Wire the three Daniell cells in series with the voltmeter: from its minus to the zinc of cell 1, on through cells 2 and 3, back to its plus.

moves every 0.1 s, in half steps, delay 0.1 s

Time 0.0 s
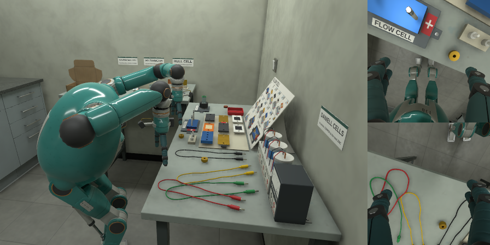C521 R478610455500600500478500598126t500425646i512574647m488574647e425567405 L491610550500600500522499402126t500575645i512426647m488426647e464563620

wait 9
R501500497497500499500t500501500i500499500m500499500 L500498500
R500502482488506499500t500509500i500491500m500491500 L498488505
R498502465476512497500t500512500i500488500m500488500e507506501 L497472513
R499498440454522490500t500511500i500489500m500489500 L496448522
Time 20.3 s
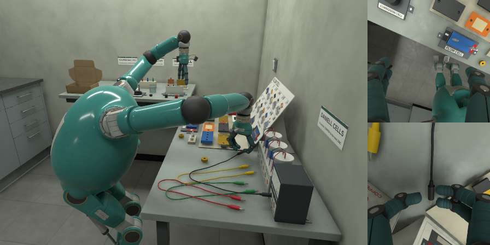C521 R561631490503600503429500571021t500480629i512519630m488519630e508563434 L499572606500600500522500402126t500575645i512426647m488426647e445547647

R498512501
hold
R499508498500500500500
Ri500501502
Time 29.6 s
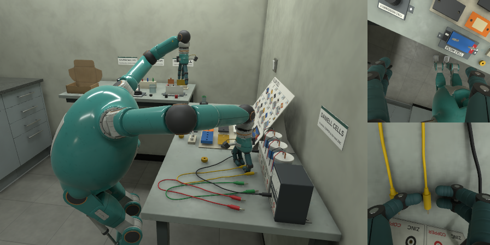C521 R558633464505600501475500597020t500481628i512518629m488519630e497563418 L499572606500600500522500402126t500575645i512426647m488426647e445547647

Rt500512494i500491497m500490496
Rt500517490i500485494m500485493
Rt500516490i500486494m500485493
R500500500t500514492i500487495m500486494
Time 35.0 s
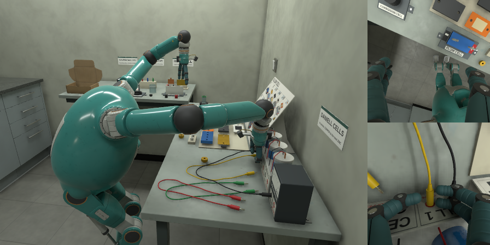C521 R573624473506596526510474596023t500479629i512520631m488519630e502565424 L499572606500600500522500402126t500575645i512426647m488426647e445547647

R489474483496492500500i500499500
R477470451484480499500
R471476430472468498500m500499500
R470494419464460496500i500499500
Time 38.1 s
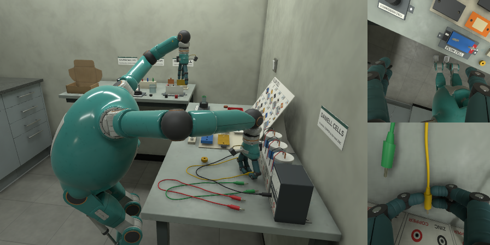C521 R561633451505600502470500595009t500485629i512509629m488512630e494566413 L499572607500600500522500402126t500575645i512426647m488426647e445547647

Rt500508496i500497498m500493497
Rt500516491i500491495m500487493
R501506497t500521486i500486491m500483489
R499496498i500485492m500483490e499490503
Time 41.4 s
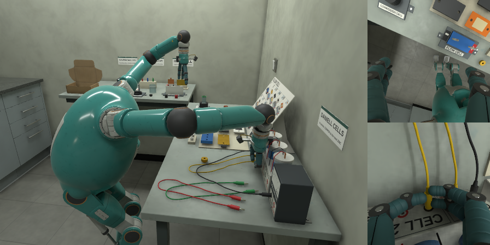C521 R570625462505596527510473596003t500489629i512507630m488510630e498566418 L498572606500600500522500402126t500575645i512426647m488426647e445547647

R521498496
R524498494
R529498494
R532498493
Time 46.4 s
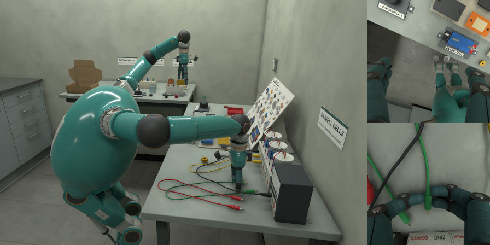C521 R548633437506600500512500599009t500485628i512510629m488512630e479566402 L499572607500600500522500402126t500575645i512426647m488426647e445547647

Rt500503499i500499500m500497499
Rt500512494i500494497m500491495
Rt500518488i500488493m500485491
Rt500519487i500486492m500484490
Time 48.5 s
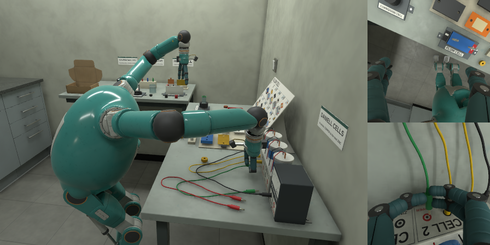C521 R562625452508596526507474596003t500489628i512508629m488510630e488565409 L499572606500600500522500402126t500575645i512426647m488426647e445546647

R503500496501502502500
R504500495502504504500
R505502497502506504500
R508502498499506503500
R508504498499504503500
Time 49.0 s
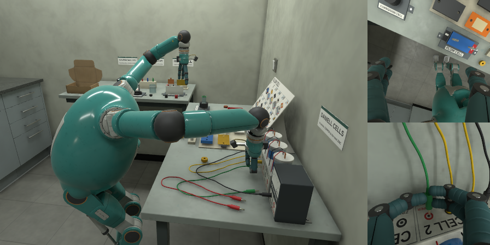C521 R563625452507596527511473596003t500489628i512508629m488510630e490565410 L499572606500600500522500402126t500575645i512426647m488426647e445547647

R509506500
R509504500
R510500497
R512500496
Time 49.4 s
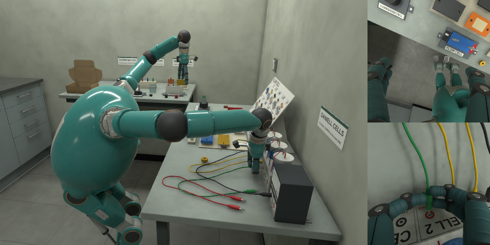C521 R565625452506596526513473596003t500489628i512508630m488510630e491565411 L499572606500600500522500402126t500575645i512426647m488426647e445546647

R513500498
R514500497
R514500497
R514500497
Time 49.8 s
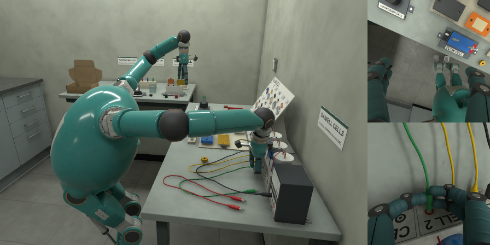C521 R567625451506596526512473596003t500489628i512508630m488510630e493566413 L499572606500600500522500402126t500575645i512426647m488426647e445547647

R516498496
R518498495
R521498496
R521498496
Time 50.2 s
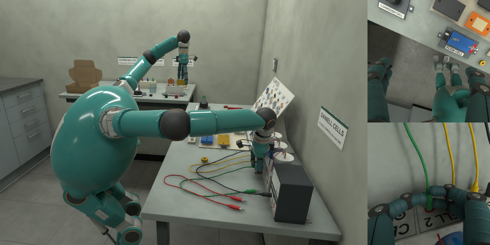C521 R568625451506596526512473596003t500489628i512508629m488510630e494566414 L498572606500600500522500402126t500575645i512426647m488426647e445547647

R522496495
R527496495
R530496493t500520485i500483489m500481488
R535496493
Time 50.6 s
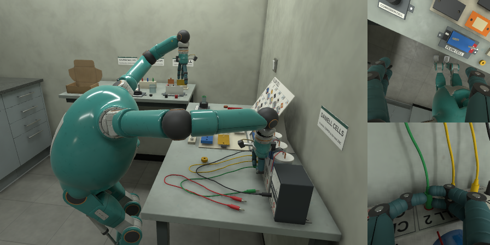C521 R569625451504596526512474596003t500489628i512508630m488510630e495566415 L498571607500600500522500402126t500575645i512426647m488426647e445547647

R506504499499500498500
R504502498501502497500
R506502499
hold
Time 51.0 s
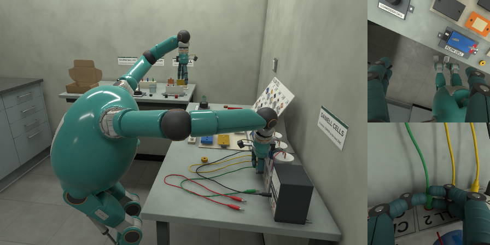C521 R569625451505596526512473596003t500489628i512508630m488510630e494566414 L499572606500600500522500402126t500575645i512426647m488426647e445546647

hold
hold
R506498499501500497500t500519486i500484490m500483489
Rt500511493i500493495m500491494
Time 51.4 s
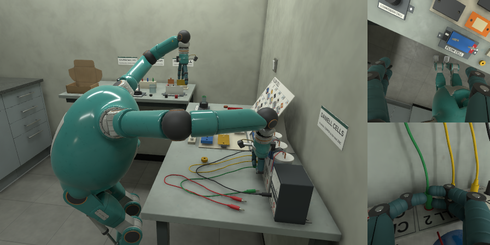C521 R569625451506596526512473596003t500489629i512507630m488510630e494566414 L499572606500600500522500402126t500575645i512426647m488426647e445547647

R506496499t500498499i500505500m500503499
Rt500492501i500511501m500508500
R506496499t500491501i500511501m500509500
R505494502t500492501i500511501m500508500
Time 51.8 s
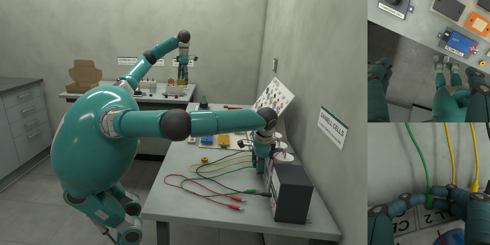C521 R569624451506596526512473596015t500483629i512515630m488516630e494566413 L499572606500600500522500402126t500575645i512426647m488426647e445546647

R501490502t500497500i500504500m500504500
R497482499
R489472483498498501500i500499500m500501501
R480466465494494501500
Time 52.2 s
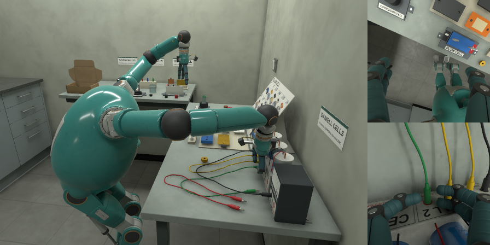C521 R568620450506596526511473596022t500480629i512519630m488519630e493565413 L499572607500600500522500402126t500575645i512426647m488426647e445546647

R475478447487488500500m500499500
R473494438479482499500m500499500
R474502437475478499500
R476504440477478498500
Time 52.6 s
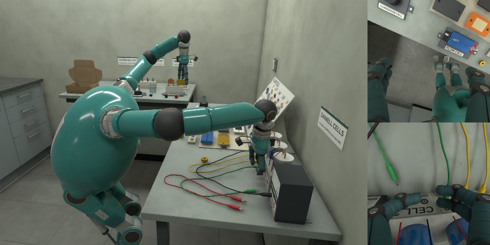C521 R563618436504599513499487599022t500480629i512519630m488519631e488564409 L499572606500600500522500402126t500575645i512426647m488426647e445547647

R476504440479480499500
R477504442484484499500
R484504459490490498500
R491502478
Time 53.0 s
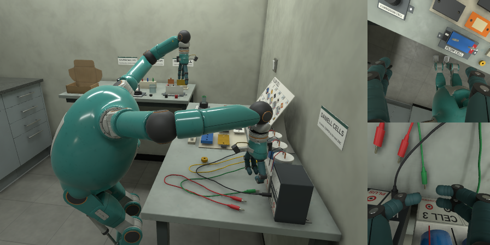C521 R558619424505600502487499599022t500480629i512519630m488519631e483564405 L499572606500600500522500402126t500575645i512426647m488426647e445547647

R496502493498500501500
hold
R500500500
hold
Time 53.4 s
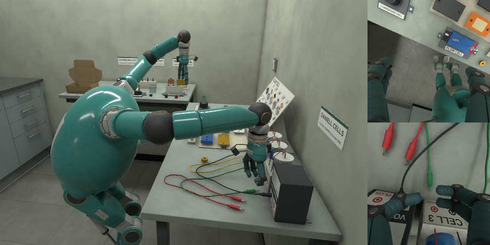C521 R558619423505600501487500599022t500480629i512519630m488519631e482564405 L499572606500600500522500402126t500575645i512426647m488426647e445547647

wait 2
R494514501
R487532502
R485556501
R487568502
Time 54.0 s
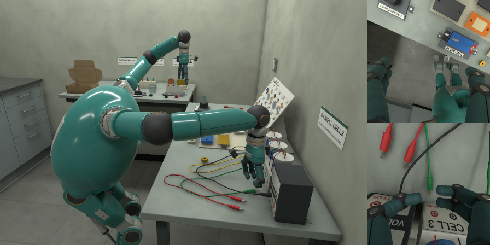C521 R556624424505600501487500599022t500480629i512519630m488519631e481566403 L499572606500600500522500402126t500575645i512426647m488426647e445546647

R494554501500502500500
R497532499
R497518499t500501501
R499512498503500501500
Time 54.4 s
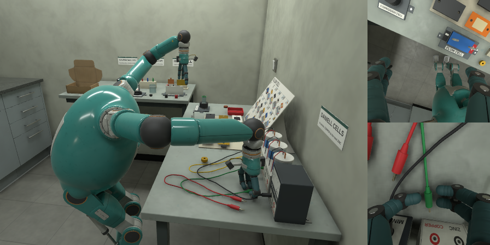C521 R555633424505600500488501599022t500480629i512519630m488519631e480567403 L499572607500600500522500402126t500575645i512426647m488426647e445546647

hold
Ri500500501
Rt500504500i500497501m500496500
Rt500505500i500496501m500495500
Ri500496501m500495500
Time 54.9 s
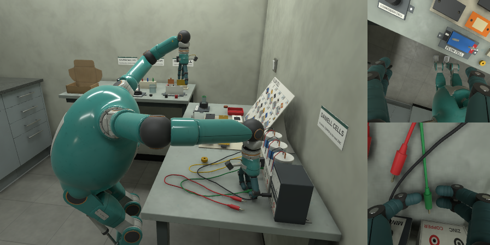C521 R555633424505600500488501599019t500482629i512517630m488517631e480567403 L499572607500600500522500402126t500575645i512426647m488426647e445547647

Rt500504500i500496501m500495500
Ri500496501m500495500
Rt500503500i500496501m500495500
Rt500503500i500496501m500495500
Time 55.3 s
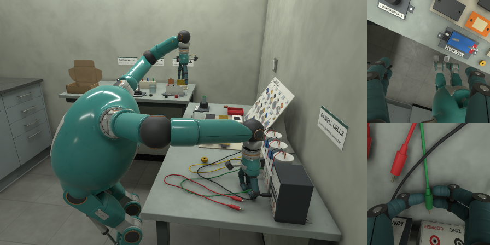C521 R555633424505600500488501599010t500485629i512512630m488512631e480567403 L499572607500600500522500402126t500575645i512426647m488426647e445547647

Rt500499500i500496501m500501500
Rt500498500i500496501m500501500
Rt500508496i500495498m500493496
Rt500516491i500490494m500486492
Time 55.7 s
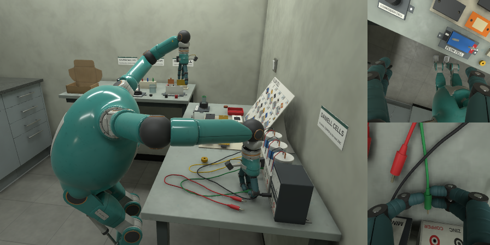C521 R555633424505600500488500599008t500484629i512508630m488511631e480567403 L499572607500600500522500402126t500575645i512426647m488426647e445547647

Rt500522485i500486490m500481488
R501506497i500485491
R501500497m500482489
R500490500t500519487
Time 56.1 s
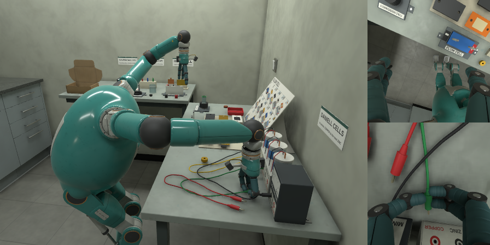C521 R555633424505600500488500599003t500488628i512508629m488509630e480567403 L499572607500600500522500402126t500575645i512426647m488426647e445547647

R501468506507504501500t500520486m500482489
R501448515513508500500i500484490m500481489
R498456530519512502500
R495474547523516502500
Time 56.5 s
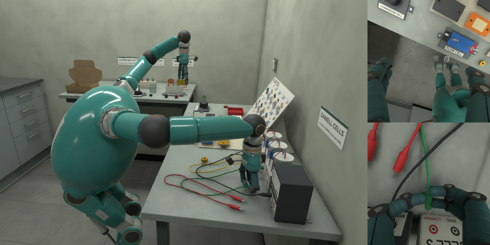C521 R555625426505600507492494600003t500488628i512508629m488509630e479566402 L499572606500600500522500402126t500575645i512426647m488426647e445546647

R498488557527518500500
R500496558526518498500
R517506543517514498500e508494507
R534512523509506500500
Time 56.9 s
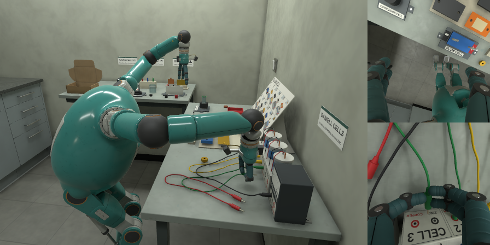C521 R554623439507597524505476597003t500488629i512507629m488509631e480565403 L499572606500600500522500402126t500575645i512426647m488426647e445546647

R534508510504502500500
R520506499
R508500498
hold
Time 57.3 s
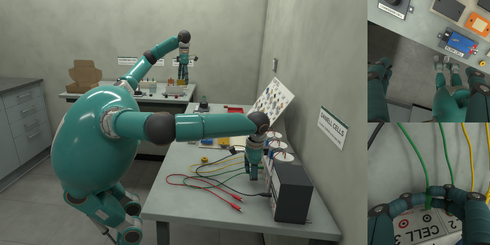C521 R560625440508596526507473596003t500488629i512507629m488509631e484565405 L499572606500600500522500402126t500575645i512426647m488426647e445546647

R500500500
hold
hold
hold
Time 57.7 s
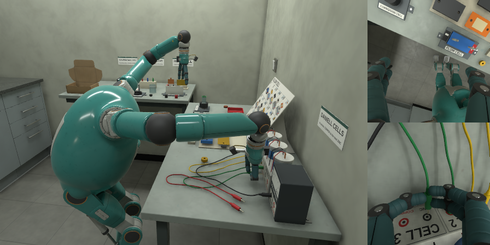C521 R560624440508596526507473596003t500488629i512507629m488509631e484565405 L499572606500600500522500402126t500575645i512426647m488426647e445546647

hold
R502500499
R504500498500502500500
R506502499
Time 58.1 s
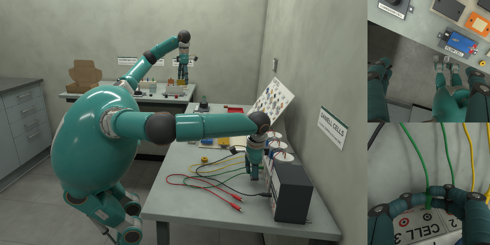C521 R561624440508596526507473596003t500488629i512507629m488509631e484565405 L499572606500600500522500402126t500575645i512426647m488426647e445546647

R508502498499502498500
R508502498499504498500
R508502498
R508504498
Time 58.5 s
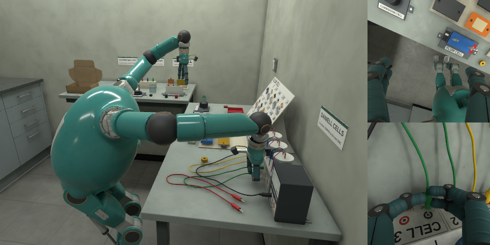C521 R562625440509596526509473596003t500488629i512507629m488509631e485565406 L499572606500600500522500402126t500575645i512426647m488426647e445546647

R509504500
R511500499
R513498498
R513500498
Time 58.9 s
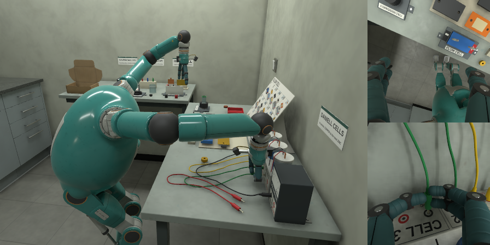C521 R564625440509596526509473596003t500488629i512507630m488509630e486566407 L499572606500600500522500402126t500575645i512426647m488426647e445546647

R514500497
R514500497
R514498497
R517498498
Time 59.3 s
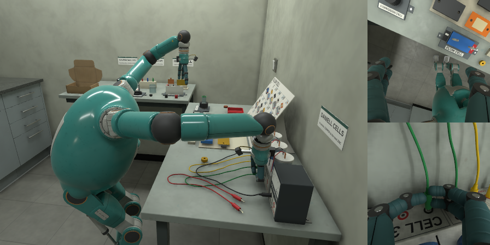C521 R566625440509596526509474596003t500488629i512507630m488509631e488566408 L498572606500600500522500402126t500575645i512426647m488426647e445546647

R521498498
R523498497
R521498498
R523498497
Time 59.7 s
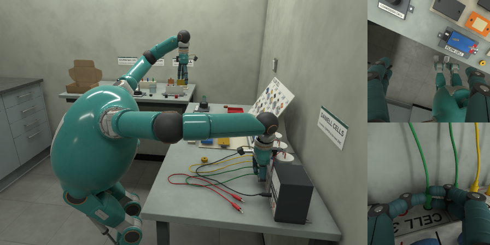C521 R567625439508596526509474596003t500488629i512507630m488509631e489566410 L498572606500600500522500402126t500575645i512426647m488426647e445546647

R528496497
R532496497
R506504499500500500500t500521485m500480488
R504502500501500497500
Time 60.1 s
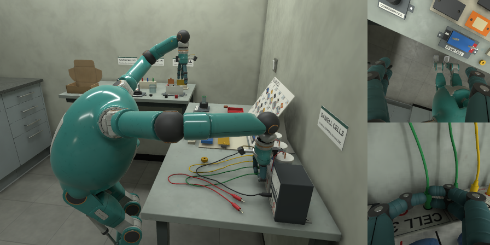C521 R567625439508596525509474596003t500488629i512507630m488509631e489566409 L498571607500600500522500402126t500575645i512426647m488426647e445546647

hold
hold
hold
hold
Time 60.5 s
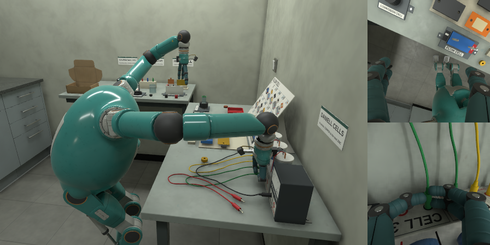C521 R567625439508596526509474596003t500488629i512507630m488509631e489566409 L498572606500600500522500402126t500575645i512426647m488426647e445546647

R507500501502502499500t500521484i500484489
R507498501t500518487i500487492m500484490
Rt500506495i500498497m500496495
R507496501t500495500i500509500m500507499
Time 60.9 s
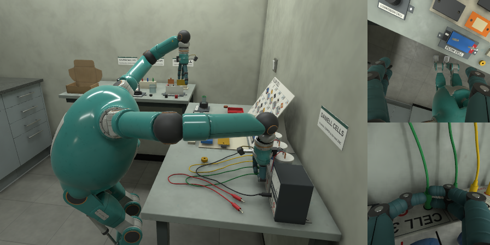C521 R567625439508596526509473596003t500488629i512508630m488509631e489566409 L498572606500600500522500402126t500575645i512426647m488426647e445546647

R507494501t500492502i500511501m500510500
R505494502t500491502i500512502m500511501
R501490502t500494501m500506501
R494482496t500498499i500503500m500503500
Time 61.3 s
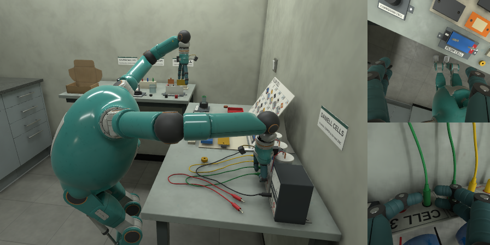C521 R568623440509596526509473596023t500479630i512520631m488519631e489566409 L499572606500600500522500402126t500575645i512426647m488426647e445546647

R477470481496510500500
R459466463491522500500t500501500i500499500m500499500
R448478450486538503500t500501500i500499500m500499500
R448494446482552505500
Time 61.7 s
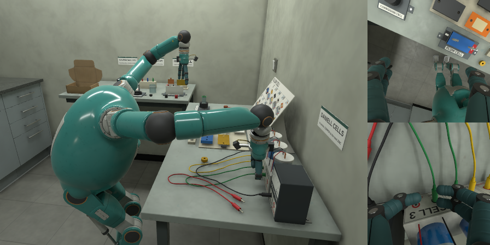C521 R560617432512598518526479594022t500480630i512519631m488519631e480564404 L499572606500600500522500402126t500575645i512426647m488426647e445546647

R449502445481558507500
R453504448482558509500
R452506446483554511500
R452506446485548510500
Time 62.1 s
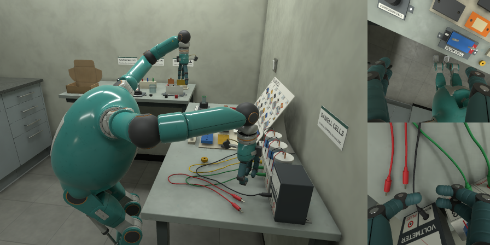C521 R549618419510600499564494577021t500480629i512519631m488519631e472565399 L499572606500600500522500402126t500575645i512426647m488426647e445546647

R464502460492530506500
R480500479497510504500
R491502491499502503500
hold
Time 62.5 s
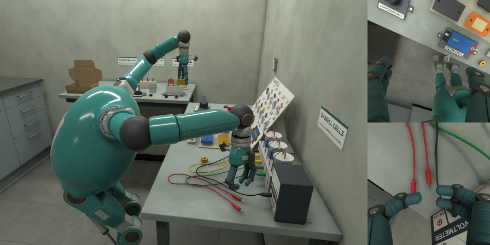C521 R544619413506600494574499567021t500480629i512519631m488519631e468565397 L499572606500600500522500402126t500575645i512426647m488426647e445546647

hold
hold
R482516505500496500500
R463534507500494500500
R470538502
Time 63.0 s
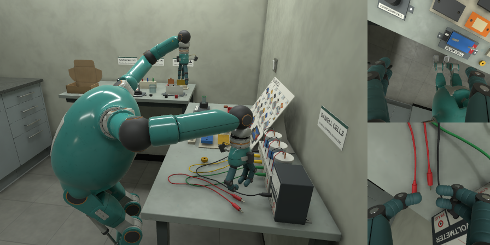C521 R541621414506600494573500569021t500480629i512519631m488519631e464566396 L499572606500600500522500402126t500575645i512426647m488426647e445546647

R488534499
R503530501
R507524505
R509518509
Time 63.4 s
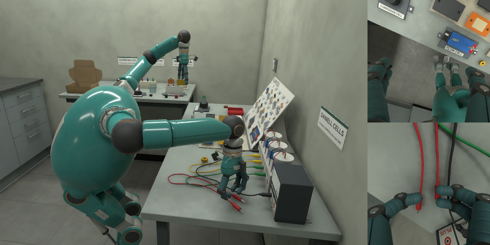C521 R539628414506600494572500569021t500480629i512519631m488519631e464566395 L499572606500600500522500402126t500575645i512426647m488426647e445546647

R510518511
R510520511
R509518509
R505510504
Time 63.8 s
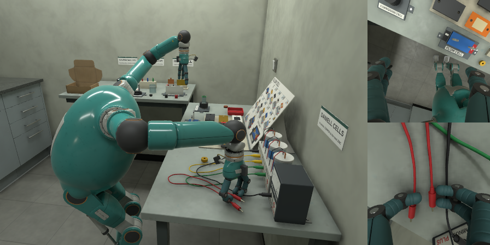C521 R541632416506600494572500569021t500480629i512518630m488518631e467566396 L499572606500600500522500402126t500575645i512426647m488426647e445546647

R503508501
hold
hold
Rt500501501i500502502
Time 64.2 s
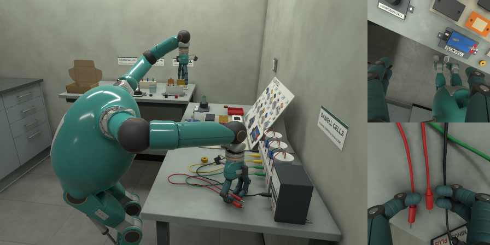C521 R541633417506600494572500569021t500480629i512517629m488518631e467566396 L499572606500600500522500402126t500575645i512426647m488426647e445546647

hold
Rm500501500
Rt500501501i500503502
Ri500499502m500497500
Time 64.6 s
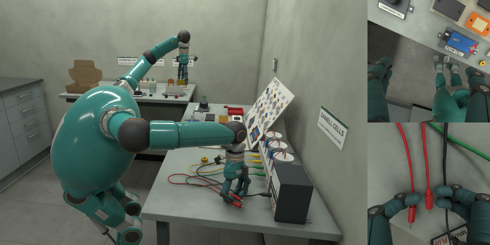C521 R541633417506600494572500569021t500480629i512517630m488518630e467566396 L498572606500600500522500402126t500575645i512426647m488426647e445546647

Ri500496501m500495500
hold
R500508500t500501500i500496500m500495500
Rt500501500i500496500m500495500
